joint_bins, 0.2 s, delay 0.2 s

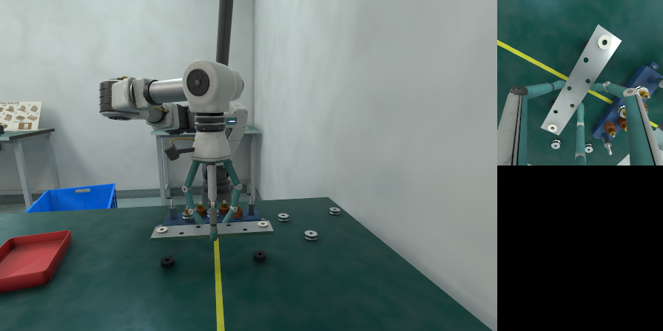R joints 124 33 -97 77 102 -94 -122, 778 -219 69, -1 0 -100, -97 25 1, 52, tips 0 -41 199, 24 15 199, -24 15 199. Torso joints 119. Base. Camera 1295 -349 329, -90 37 -24, 38 93 0

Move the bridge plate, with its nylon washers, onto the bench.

125 129 127 129 126 131 128 54 128 123 129 130 132 128 127 133 129 128 128 128 128
